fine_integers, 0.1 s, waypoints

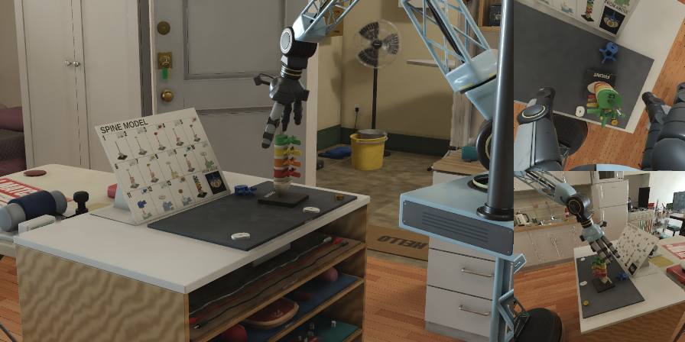R 766 84 226, 26 7 -96, 53 -85 9, 152, tips 0 -90 177, 30 125 157, 0 88 178, -30 125 157. Base. Camera -863 1511 638, 75 -62 -24, -64 -77 0
76571,8372,22584,29756,8690,4307,15230,0,-9046,17650,3035,12486,15670,0,8846,17817,-3034,12465,15676,0,0,0

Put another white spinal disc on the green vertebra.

75007,14527,23972,27096,13154,4509,15089,0,-8731,17558,3034,12386,15670,0,8428,17738,-3034,12465,15776,-15,2,-2
